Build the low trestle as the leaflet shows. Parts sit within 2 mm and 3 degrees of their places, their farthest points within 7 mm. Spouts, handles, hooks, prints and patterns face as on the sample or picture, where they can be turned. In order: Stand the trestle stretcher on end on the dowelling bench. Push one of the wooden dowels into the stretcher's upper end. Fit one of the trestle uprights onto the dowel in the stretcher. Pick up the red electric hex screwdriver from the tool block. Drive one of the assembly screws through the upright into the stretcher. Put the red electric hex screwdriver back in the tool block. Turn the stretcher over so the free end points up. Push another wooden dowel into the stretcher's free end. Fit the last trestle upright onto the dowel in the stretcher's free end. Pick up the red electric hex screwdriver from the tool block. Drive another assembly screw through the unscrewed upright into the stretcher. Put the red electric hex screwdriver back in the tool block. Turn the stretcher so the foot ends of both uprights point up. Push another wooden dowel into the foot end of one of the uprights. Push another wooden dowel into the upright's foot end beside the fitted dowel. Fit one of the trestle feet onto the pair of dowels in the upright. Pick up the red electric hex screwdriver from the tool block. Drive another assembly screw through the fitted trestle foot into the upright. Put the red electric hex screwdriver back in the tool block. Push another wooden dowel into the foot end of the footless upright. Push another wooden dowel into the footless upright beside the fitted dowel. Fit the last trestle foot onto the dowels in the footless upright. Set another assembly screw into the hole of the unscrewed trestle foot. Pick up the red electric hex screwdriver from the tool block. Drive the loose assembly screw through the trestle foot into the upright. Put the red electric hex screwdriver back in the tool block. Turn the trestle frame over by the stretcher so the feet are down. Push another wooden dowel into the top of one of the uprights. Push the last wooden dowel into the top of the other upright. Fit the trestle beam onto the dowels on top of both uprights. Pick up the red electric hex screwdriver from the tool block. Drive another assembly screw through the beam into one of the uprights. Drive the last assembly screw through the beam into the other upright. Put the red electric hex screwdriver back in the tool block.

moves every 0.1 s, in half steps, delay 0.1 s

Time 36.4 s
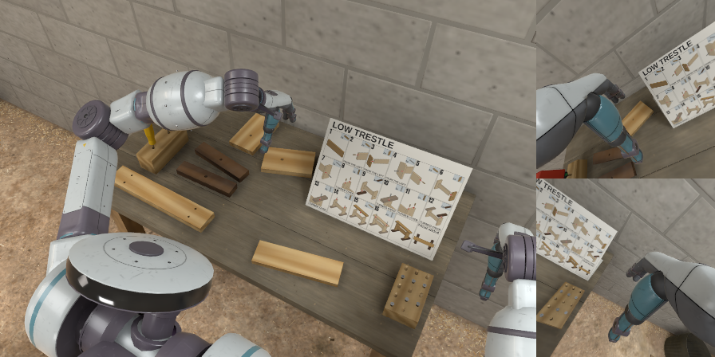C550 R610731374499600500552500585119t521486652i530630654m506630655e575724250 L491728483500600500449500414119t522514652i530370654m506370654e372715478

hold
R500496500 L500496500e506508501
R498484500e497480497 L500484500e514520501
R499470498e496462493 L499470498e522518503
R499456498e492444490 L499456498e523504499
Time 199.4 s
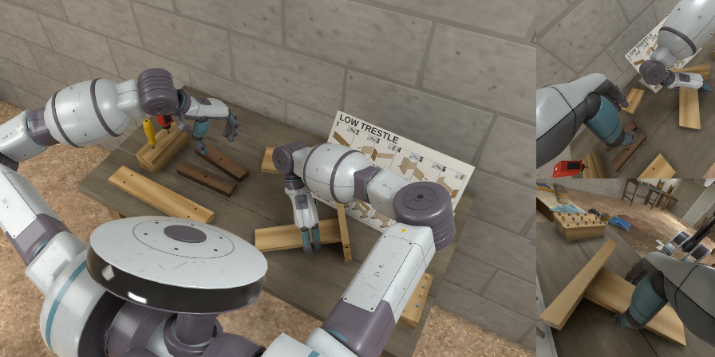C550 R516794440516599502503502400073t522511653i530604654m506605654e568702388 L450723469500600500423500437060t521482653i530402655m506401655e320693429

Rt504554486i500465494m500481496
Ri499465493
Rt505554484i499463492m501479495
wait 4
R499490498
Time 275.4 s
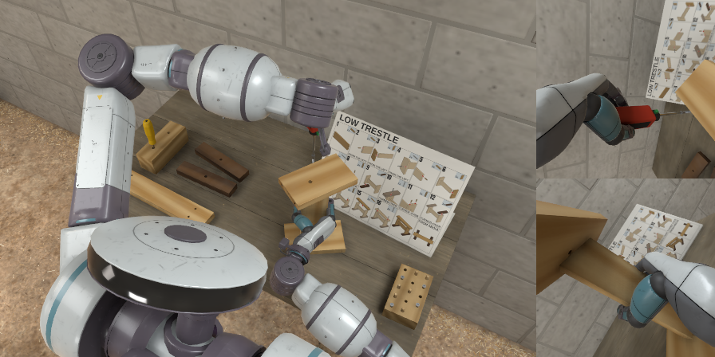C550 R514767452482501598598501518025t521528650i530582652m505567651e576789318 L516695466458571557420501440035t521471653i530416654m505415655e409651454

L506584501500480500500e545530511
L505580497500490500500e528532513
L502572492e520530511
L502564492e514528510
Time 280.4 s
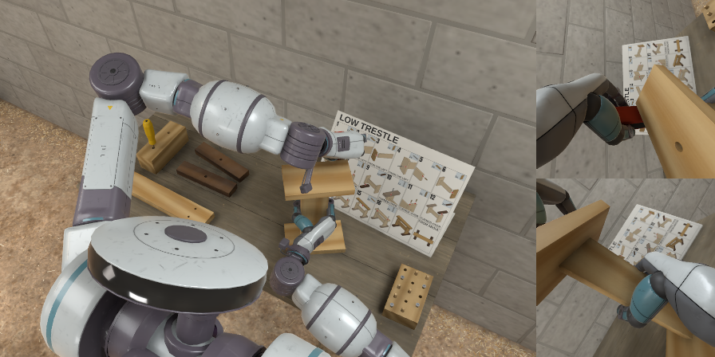C550 R514767452482501598598501518025t521528650i530581651m505566651e577789318 L531723461493571570401501489035t522471653i530416654m505415654e403667461

hold
hold
L496492516
L495482530
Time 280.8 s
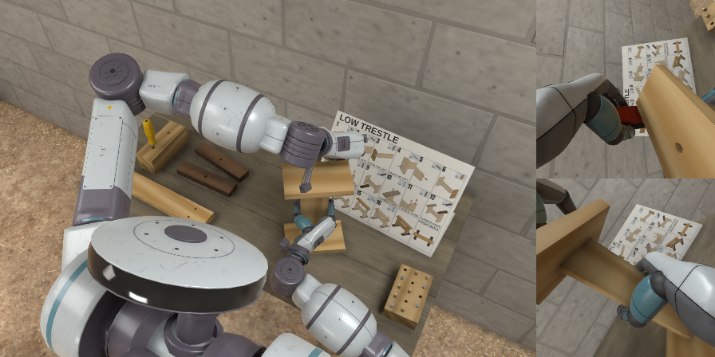C550 R514767452482501598598501518025t521528650i530581651m505566651e577789318 L531722462493571570401501490035t522471653i530416654m505415655e402667461

L496452524e483476492
L500422510e489458485
L500400500e492452482
L500396498e492452482
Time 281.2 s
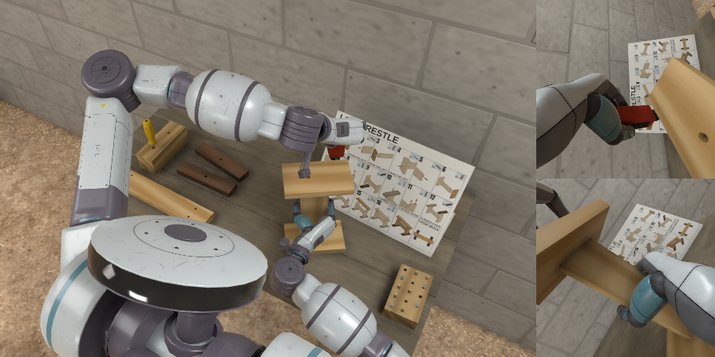C550 R514768452482501598598501518025t521528650i530581651m505566651e577789318 L531711465493571570401501490035t522471653i530416654m505415655e399660458

L500392502e494452480
L500392502e496456481
L500394502e499456479
L500394500e499454477
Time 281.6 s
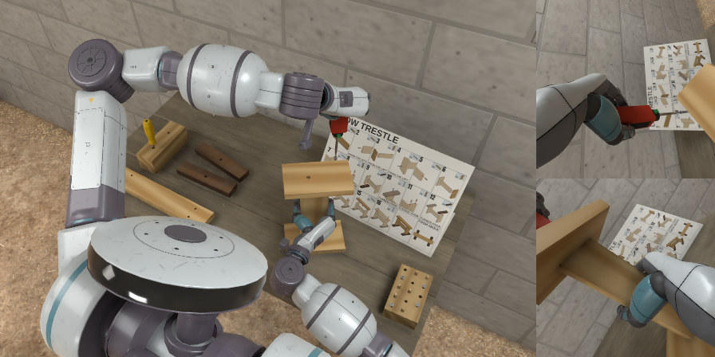C550 R514768452482501598598501518025t521528650i530581651m505566651e577789318 L531688466494571570401501490035t522471653i530416654m505415655e398650454

L497396495502502500500e503476488
L489400487502506500500t505449479m502521491e499496498
L468430463500516500500
L447462440500528500500
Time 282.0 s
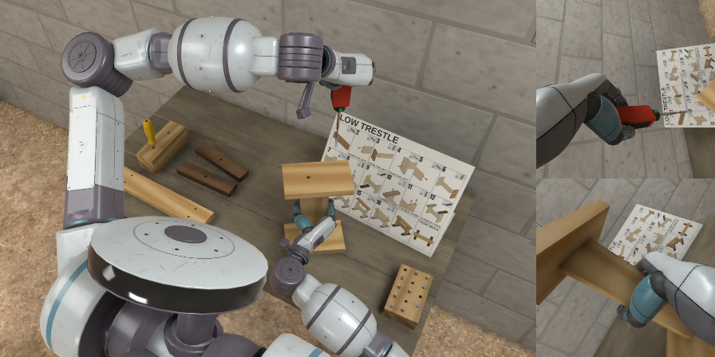C550 R514768452482501598598501518025t521528650i530581651m505566651e576789319 L528665462498571570400501496035t522471653i530416654m507415654e396648452

L435480427500534498500
L436490425500536500500e418522497
L441498428500536502500e423520494
L447504436500530502500e435522495
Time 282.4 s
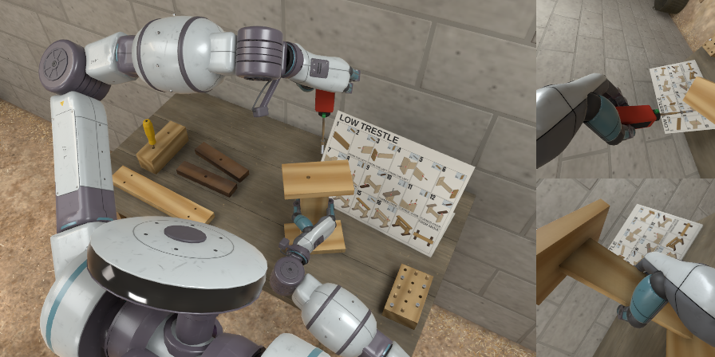C550 R514767452481501598598501518025t521528650i530581651m505566651e577789318 L515662446517570569403501523035t522471653i530416654m507415654e379652452

L466518461498518500500e459526500
L487530485498508500500e481522504
L500526498e495510503
hold
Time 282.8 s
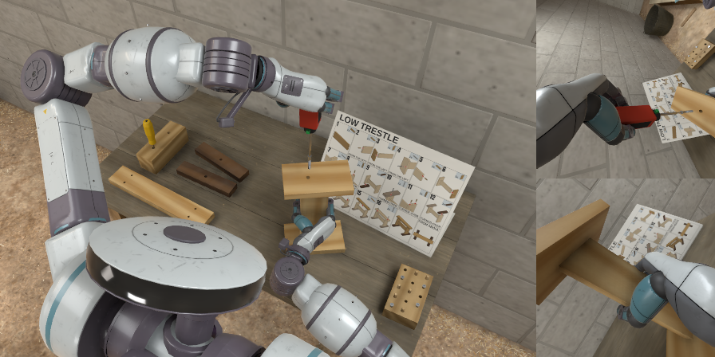C550 R514768452482501598598501518025t521528650i530581651m505566651e577789318 L511666441523570567405501531035t522471653i530416654m507415654e373656452

hold
hold
hold
hold
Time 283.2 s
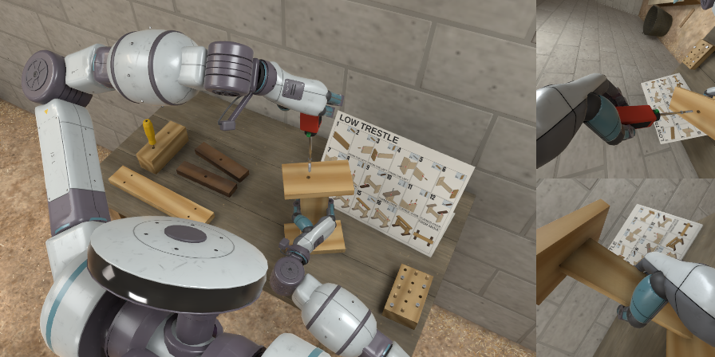C550 R514767452482501598598501518025t521528650i530581651m505566651e577789318 L511667441523570567405501531035t522471653i530416654m507415654e373656452

hold
L496512499
L494524501
L493526502
L496522501
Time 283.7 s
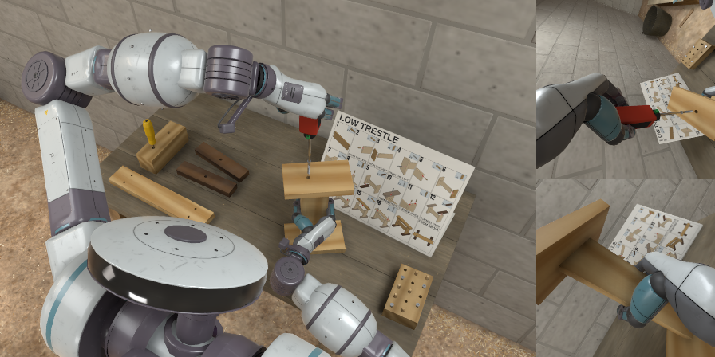C550 R514767452482501598598501518025t521528650i530581651m505566651e577789318 L511670441523570567405501531035t522471653i530416654m507415654e372659452

L498516500
L500510498
L500506498
Lt506449479i499533487
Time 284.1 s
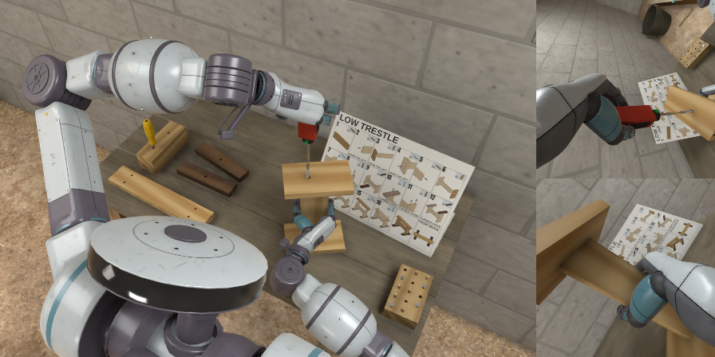C550 R514767452482501598598501518025t521528650i530581651m505566651e577789318 L511674441523570567405501531035t522471653i530416654m507415654e372660453

hold
hold
L500506498
L500512498
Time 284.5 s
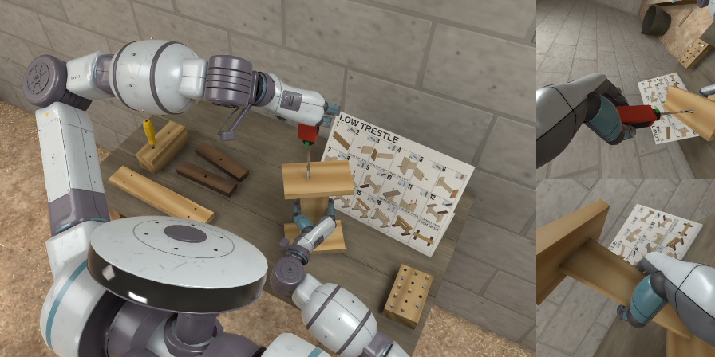C550 R514767452482501598598501518025t521528650i530581651m505566651e577789318 L511674441523570567405501531035t524471653i531416654m508416654e372660453

L498510500
hold
hold
hold
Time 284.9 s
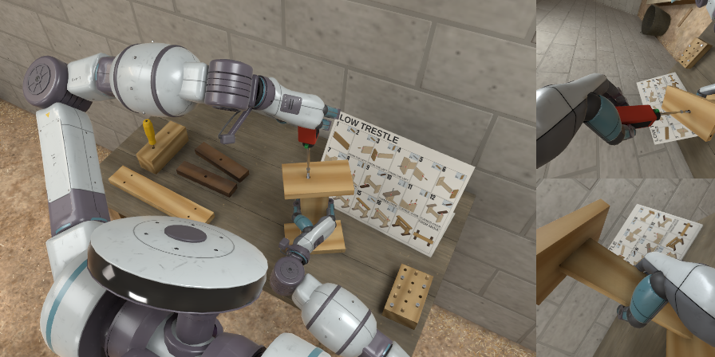C550 R514767452482501598598501518025t521528650i530581651m505566651e577789318 L510676441523570567405501531035t524471653i531416654m508416654e371661453

L500506498
L500516500e498502500
L500520500e496502499
L500516498
L499512498
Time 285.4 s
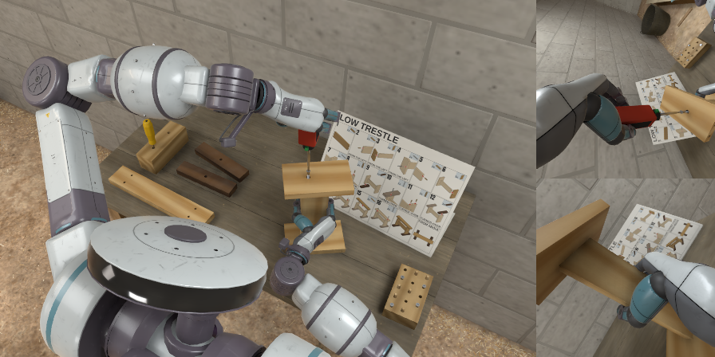C550 R514767452482501598598501518025t521528650i530581651m505566651e577789318 L511679441523570568405501531035t523471653i531416654m508416654e371662453

L500512502
L499514504
hold
hold
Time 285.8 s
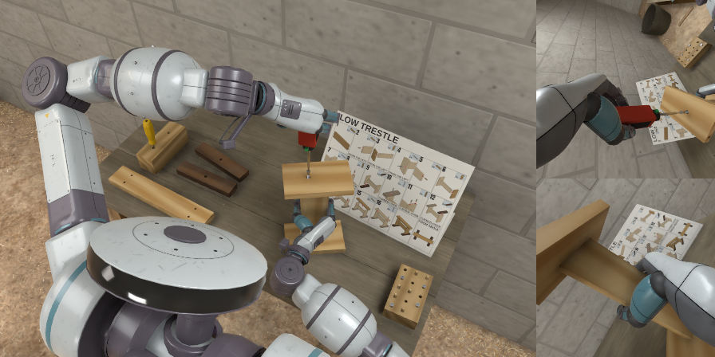C550 R514767452482501598598501518025t521528650i530581651m505566651e577789318 L510679441523570568405502531035t523471653i531416654m507416654e371662453

L501514502
hold
hold
L500514502
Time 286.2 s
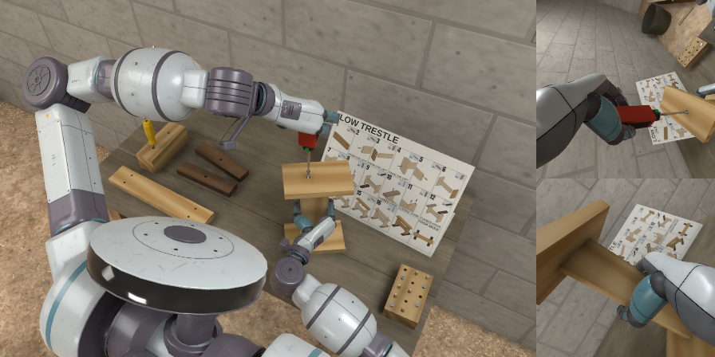C550 R514767452482501598598501518025t521528650i530581651m505566651e577789318 L510679441523570568405501530035t523471653i531416654m507416654e371662453

L500512502498502501500
L500512502
L501512502
L502512500
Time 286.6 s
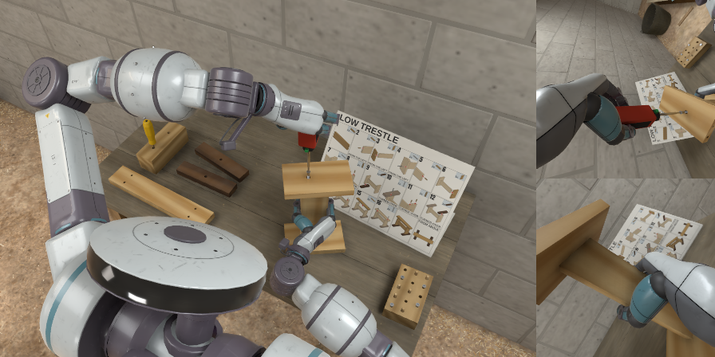C550 R514767452482501598598501518025t521528650i530581651m505566651e577789318 L510680441522570568405501530035t523471653i531416654m507416654e371662453

L502512500
L500512502
L500512502
hold
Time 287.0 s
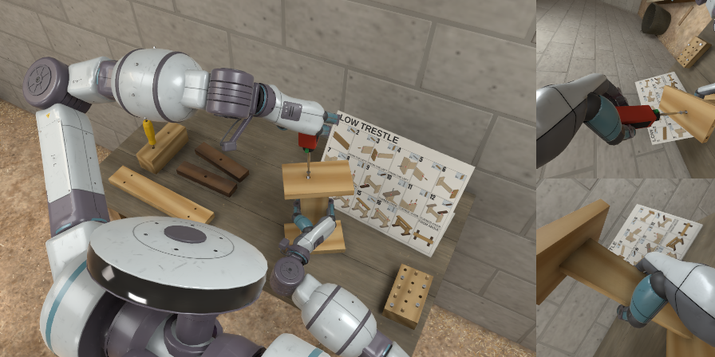C550 R514767452482501598598501518025t521528650i530581651m505566651e577789318 L510680441522570568405501530035t523471653i531416654m507416654e371662453

L502512500
hold
hold
L500512502
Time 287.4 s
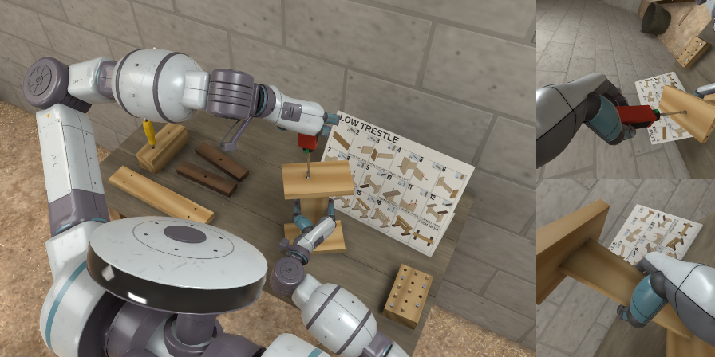C550 R514767452482501598598501518025t521528650i530581651m505566651e576789318 L510681441522570568405501530035t523471653i531416654m507416654e371662454

hold
hold
L502512500m499519492
hold
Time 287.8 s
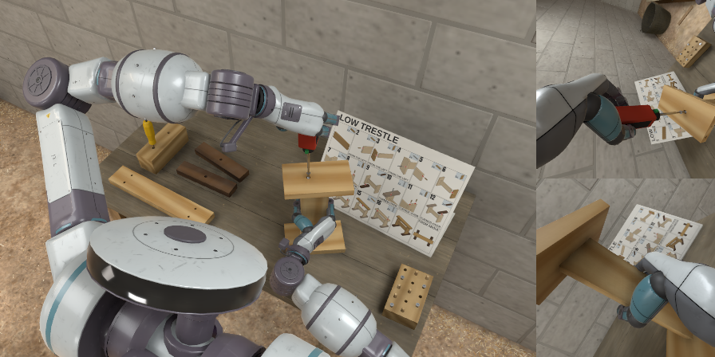C550 R514767452482501598598501518025t521528650i530581651m505566651e576789318 L510681441522570568404501530035t524471653i531416654m507416654e371663454

hold
hold
L502510500
L502510500
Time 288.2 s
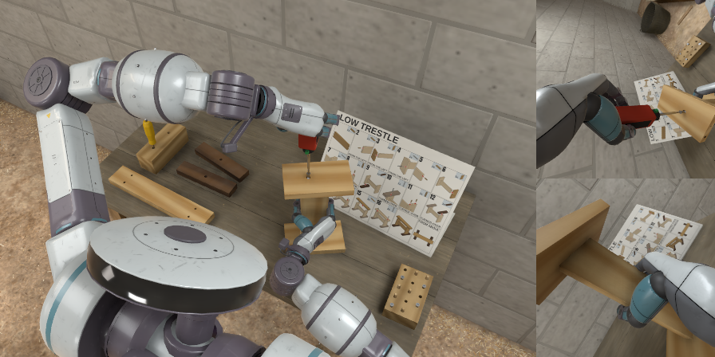C550 R514767452482501598598501518025t521528650i530581651m505566651e576789318 L510681441521570568404501529035t524471653i531416655m506416654e371663454

L500510500
hold
L502510500
L502510500
